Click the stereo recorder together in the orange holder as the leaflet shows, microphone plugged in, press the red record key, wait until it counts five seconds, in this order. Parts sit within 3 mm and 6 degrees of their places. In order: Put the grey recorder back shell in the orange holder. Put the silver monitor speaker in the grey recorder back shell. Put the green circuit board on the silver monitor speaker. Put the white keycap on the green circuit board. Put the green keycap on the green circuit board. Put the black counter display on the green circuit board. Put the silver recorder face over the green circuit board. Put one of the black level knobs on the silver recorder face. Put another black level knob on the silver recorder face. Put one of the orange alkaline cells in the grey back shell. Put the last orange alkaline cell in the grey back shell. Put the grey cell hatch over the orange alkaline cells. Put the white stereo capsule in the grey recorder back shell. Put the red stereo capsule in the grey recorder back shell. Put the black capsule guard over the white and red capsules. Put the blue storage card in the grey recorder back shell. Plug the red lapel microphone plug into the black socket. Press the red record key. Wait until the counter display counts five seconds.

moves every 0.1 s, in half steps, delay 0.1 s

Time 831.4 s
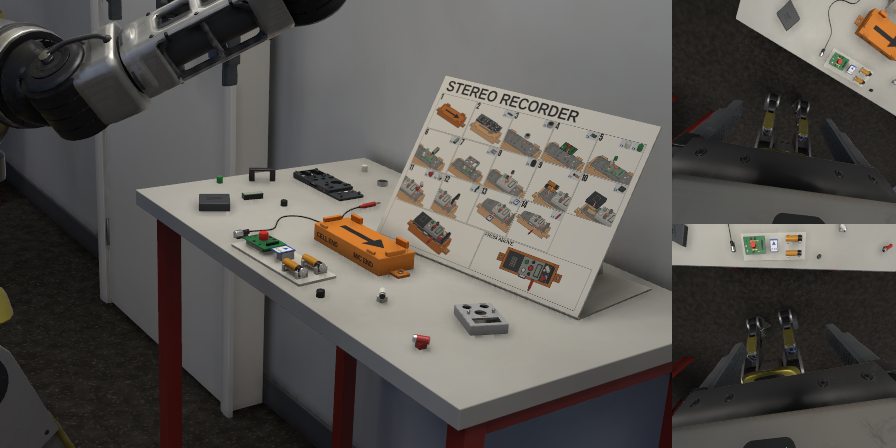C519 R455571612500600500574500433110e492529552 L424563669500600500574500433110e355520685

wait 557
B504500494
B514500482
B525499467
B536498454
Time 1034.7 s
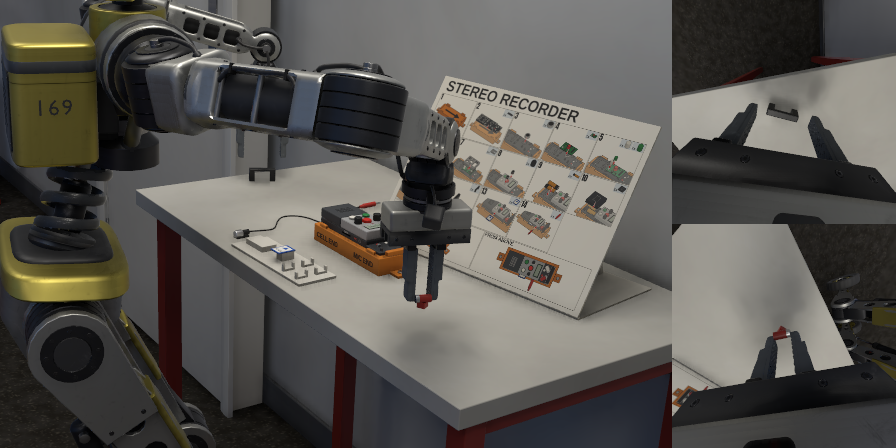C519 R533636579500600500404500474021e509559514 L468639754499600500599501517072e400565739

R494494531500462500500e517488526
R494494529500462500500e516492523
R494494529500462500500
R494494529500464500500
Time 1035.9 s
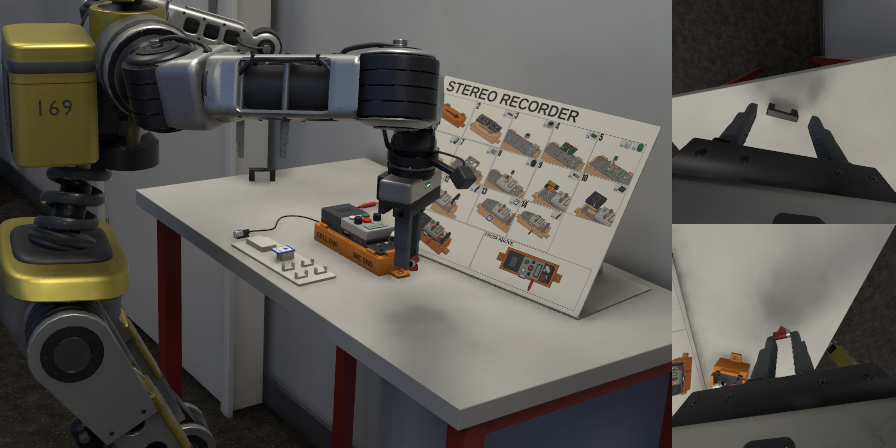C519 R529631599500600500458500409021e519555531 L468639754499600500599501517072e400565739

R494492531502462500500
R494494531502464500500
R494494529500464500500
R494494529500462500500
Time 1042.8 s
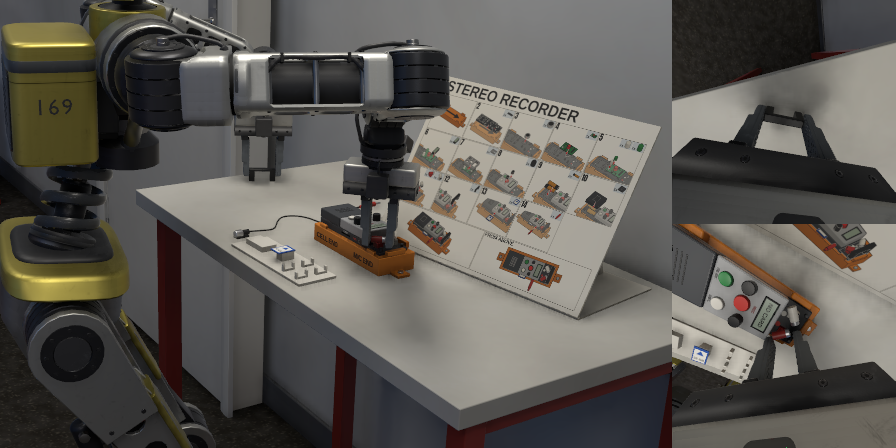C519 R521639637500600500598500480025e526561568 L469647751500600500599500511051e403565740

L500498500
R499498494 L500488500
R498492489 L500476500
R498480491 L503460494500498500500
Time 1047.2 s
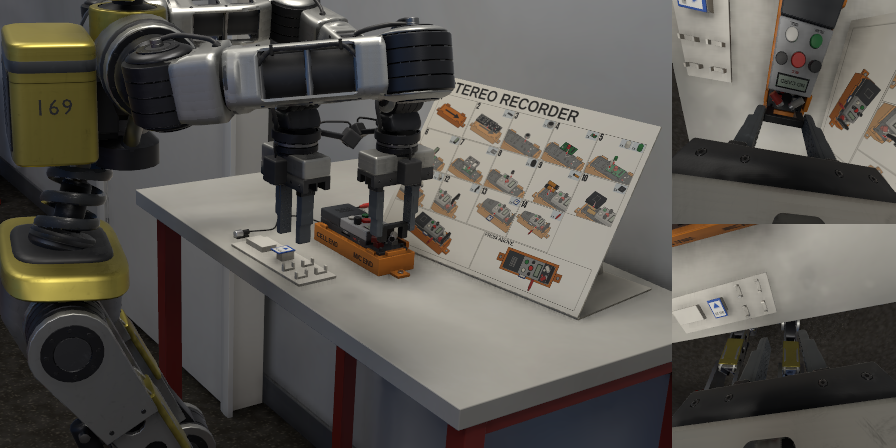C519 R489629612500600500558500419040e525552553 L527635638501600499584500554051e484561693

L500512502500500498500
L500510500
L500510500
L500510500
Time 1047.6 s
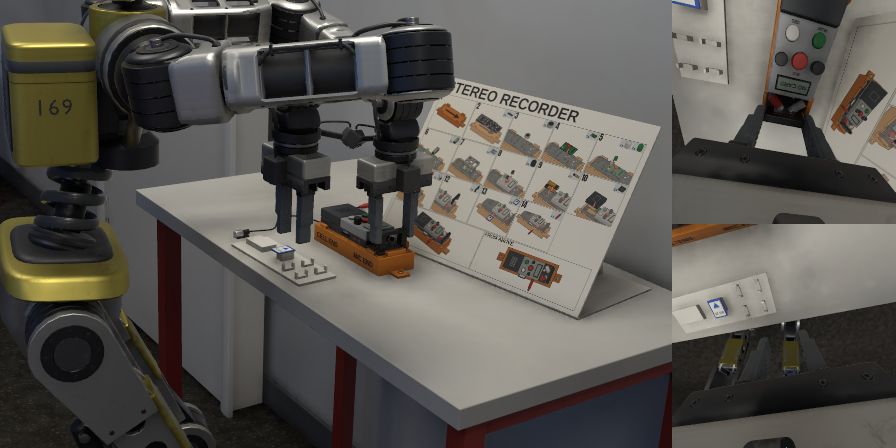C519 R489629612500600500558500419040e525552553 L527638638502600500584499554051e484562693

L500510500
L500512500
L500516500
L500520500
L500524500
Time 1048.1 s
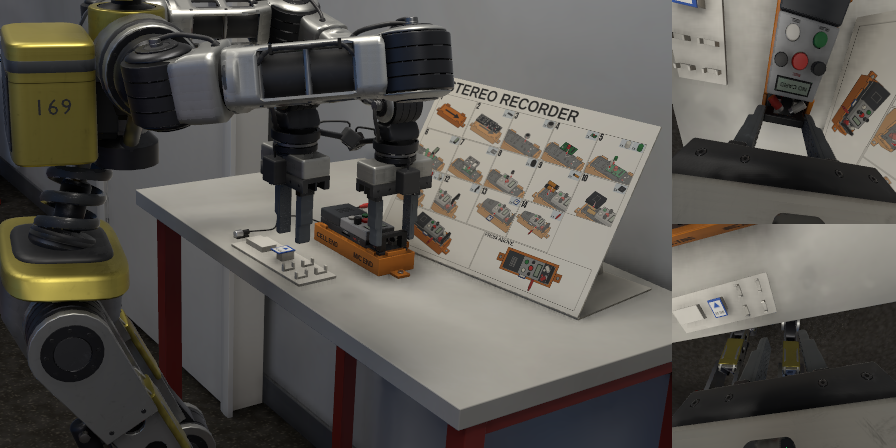C519 R489629612500600500558500419040e525552553 L527638638502600500584499555051e484563693

L500526500
L500526500
L500524500
L500514500
L500504500
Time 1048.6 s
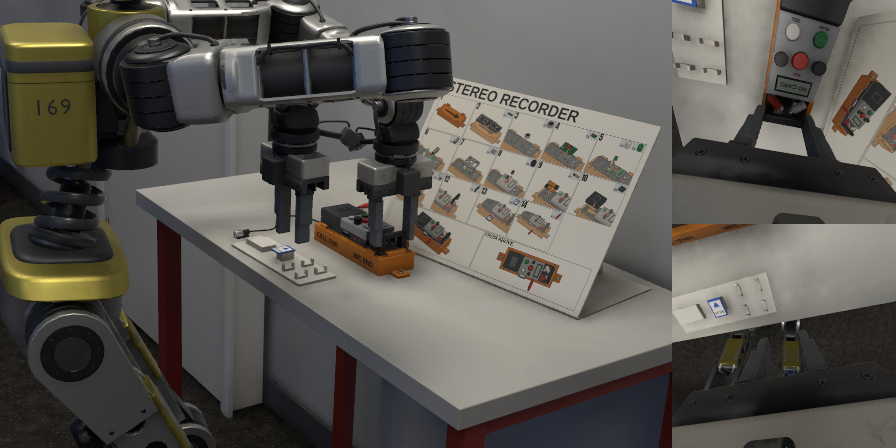C519 R489629612500600500558500419040e525552553 L527638638502600500584499554051e484563693

L500502500
hold
hold
hold
L500502500500500500511
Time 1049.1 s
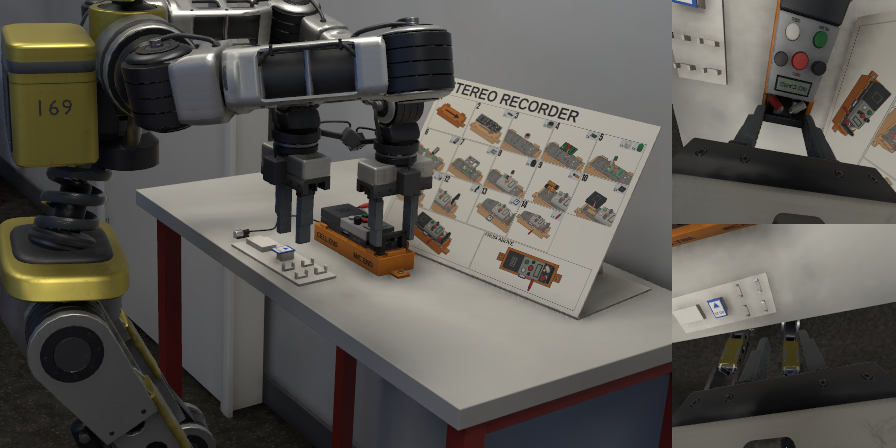C519 R489629612500600500558500419040e525552553 L527638638501600500584499554051e484563693

hold
hold
hold
L500498500
L500490500
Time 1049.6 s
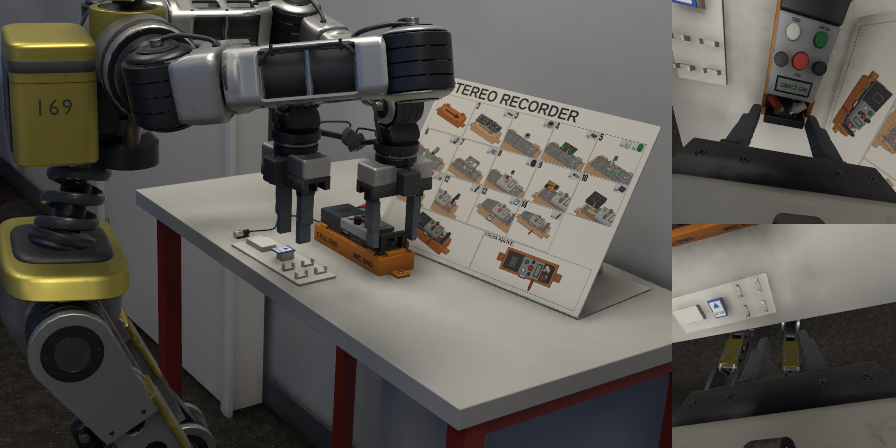C519 R489629612500600500558500419040e525552553 L527639638501600500584499554062e484563693

L500482500
L500480500
L500478502500502500500
L496470509500510500500
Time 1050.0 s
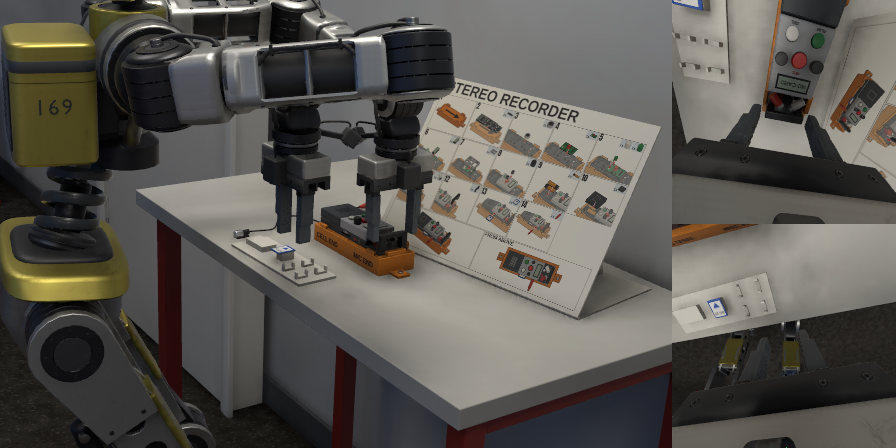C519 R489629612500600500558500419040e525552553 L527635638501600500584499554062e484561694

R500502502 L490466518500520500462
R497504514 L482474541500530500500
R495508527 L474486562500536500500
R488516553 L469496573500536502500
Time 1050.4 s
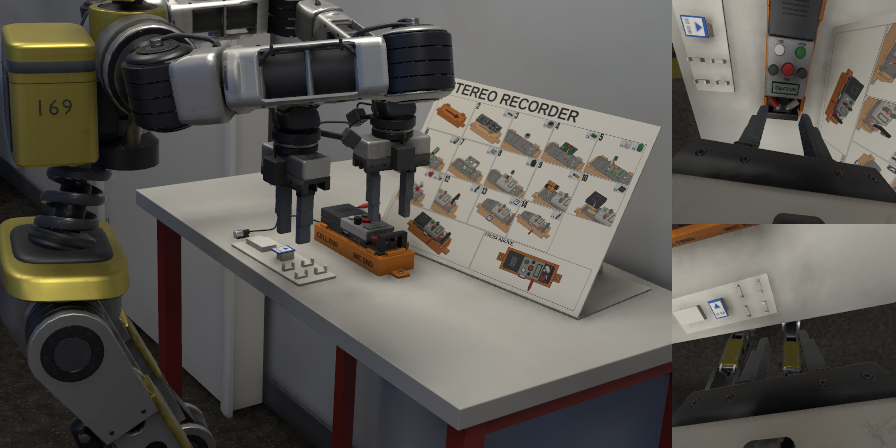C519 R489629613500600500558500419040e525553555 L525629643502600500591499542029e481558699

R484522572 L469500573500536502500
R482524580 L469500573502538500500e456488557
R483522576e490516584 L469500573502538500500
R483518564500498502500e489512565 L471500574500538502500
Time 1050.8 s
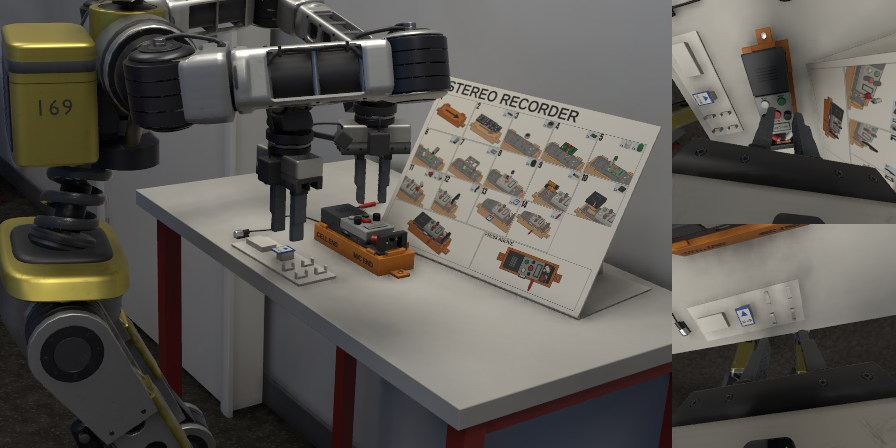C519 R485634630500600500558500419040e524558576 L517628661501600499599499511024e469555716

R488516553 L475500575500538500500
R493512537 L479500575502536500500
R496506522 L485500577502536500500
R498502510 L495502577500538502500
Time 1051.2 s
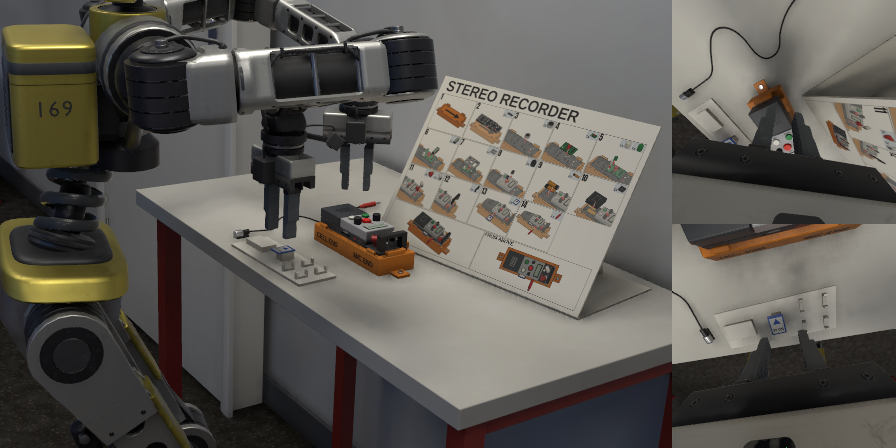C519 R483637640499600499559500419040e522560584 L512628678501600499598499483024e458556726

L505502576500538502500
L516508574502538500500
L524516574502538500500
L525524572500536500500
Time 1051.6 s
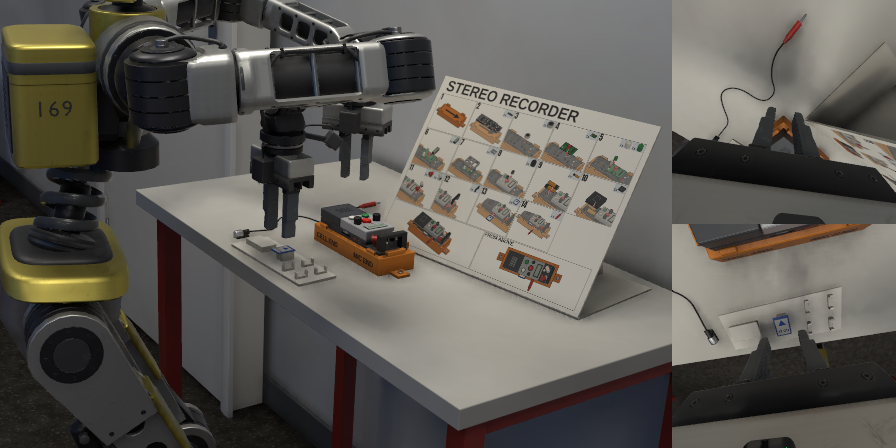C519 R483637641499600499559500419040e522560585 L513629692500600499591499458024e453558730

L525530568500536500500
L524532564502536500500
L521534557502534500500
L517530548500530498500e509510496
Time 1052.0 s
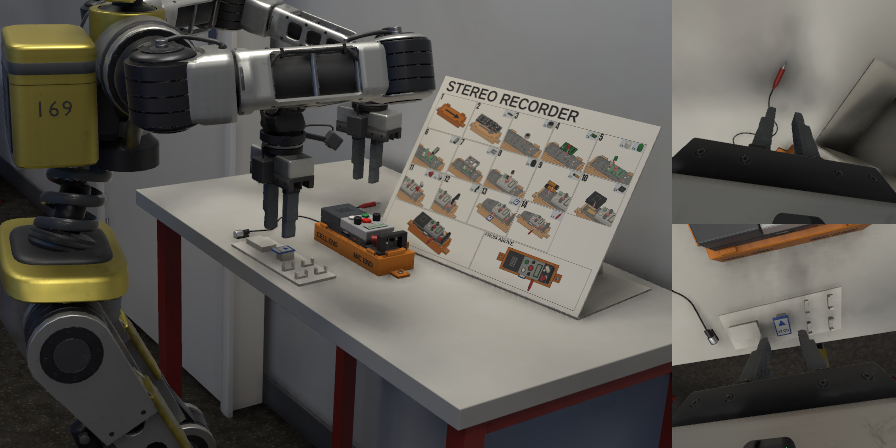C519 R483637641499600500559500419040e522560584 L519636709500600499574500433024e453563730

L515524538500524498500
L511516527502516500500
L507512518500510500500
hold
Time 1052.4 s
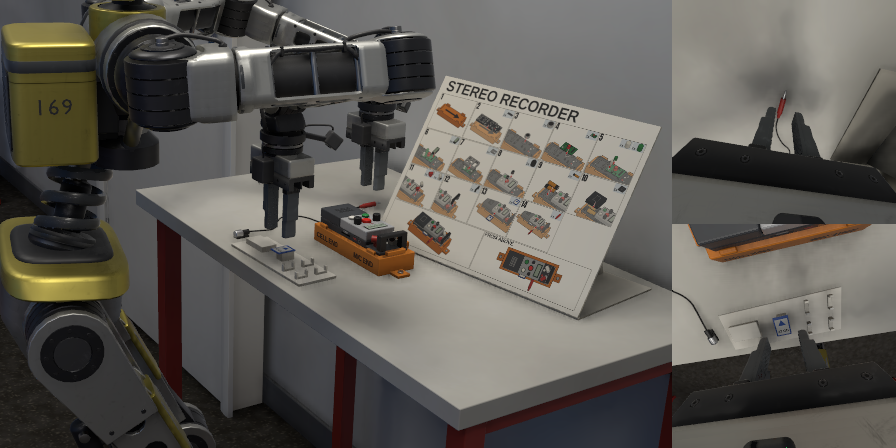C519 R483637641499600500559500419040e522560584 L522641716500600500563500422024e454564729

hold
L500500500
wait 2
L500500500
hold
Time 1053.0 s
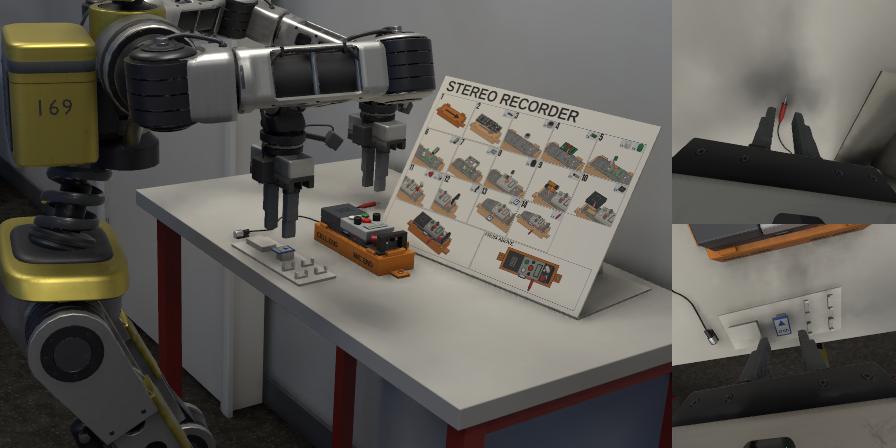C519 R483637641499600500559500419040e522560584 L522642718500600499561499421024e454565729

hold
R494512497
R487526493
R487534491500502500500
R493532495502502498500
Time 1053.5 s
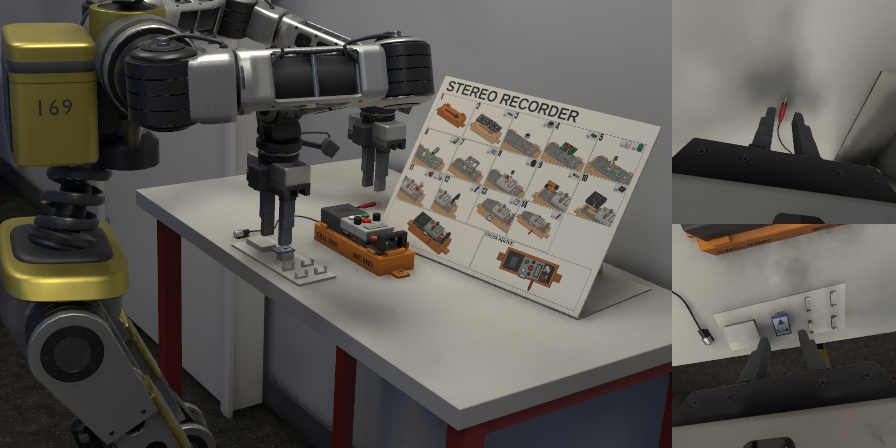C519 R481641640499600499559500419040e522561585 L522642718500600499561499421024e454565729

R496526497
R498516500
R502508500
hold
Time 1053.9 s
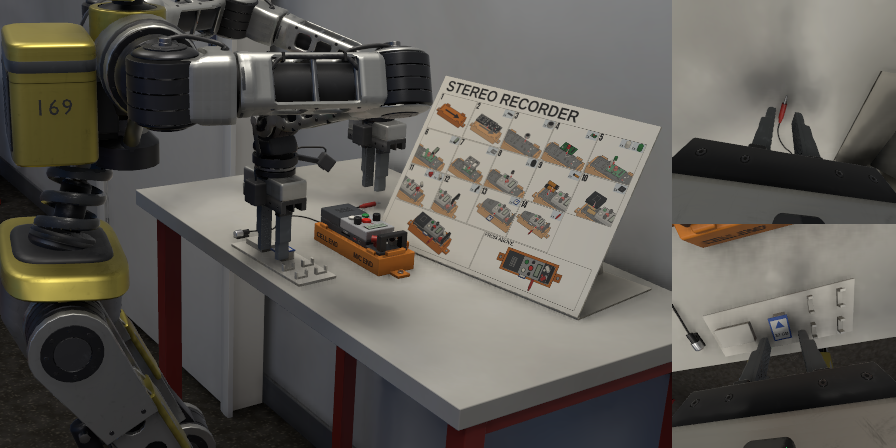C519 R481646639500600500558500419040e522565586 L522642718500600499561499421024e454565729

R500500500
R500500500500500500474
hold
hold
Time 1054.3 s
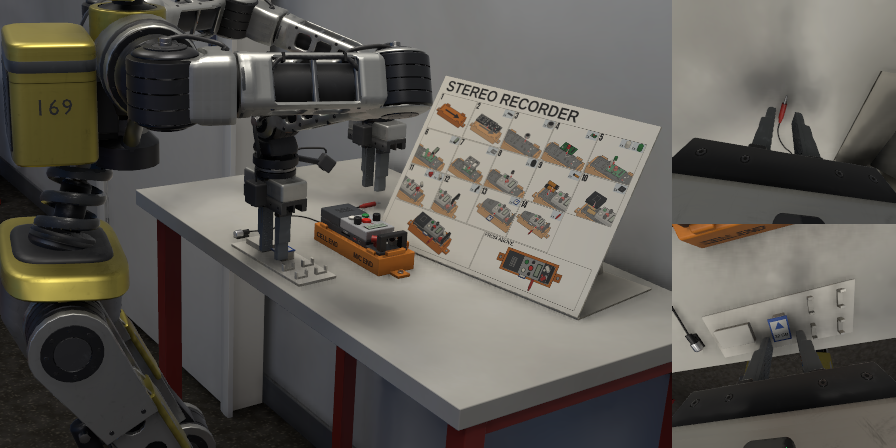C519 R481646639500600500558500419023e522565586 L522642718500600499561499421024e454565729

hold
R500498502
R500488500
R502476500
R509468504
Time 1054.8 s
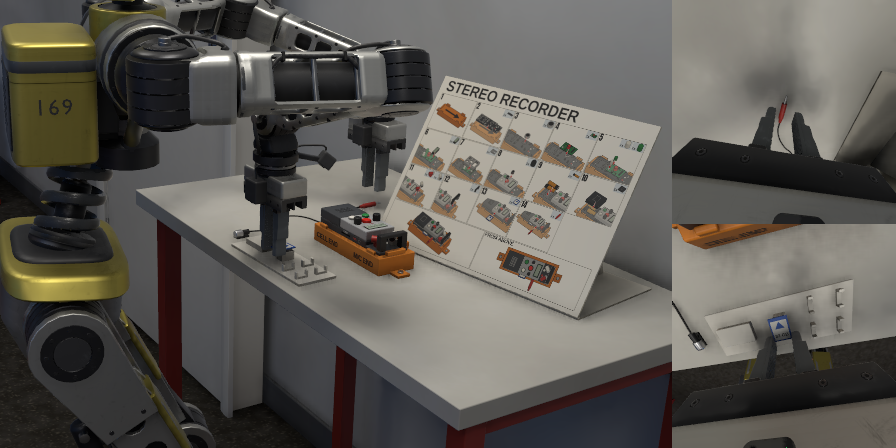C519 R481643639500600501558500419023e522563585 L522642718500600499561499421024e454565729

R523462509500502500500
R548458517
R568458526500504500500
R576466527
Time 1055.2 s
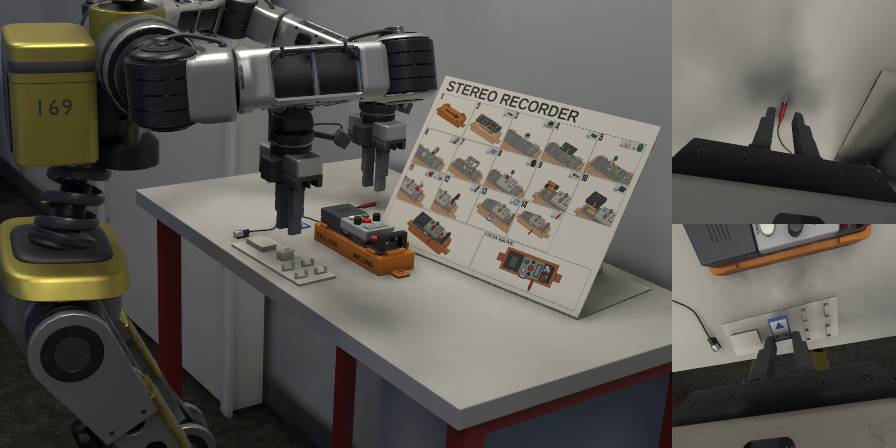C519 R491634643500600500556500417023e523559582 L522642718500600499561499421024e454565729

R570480526500504500500
R544504517
R517524507
R504536501
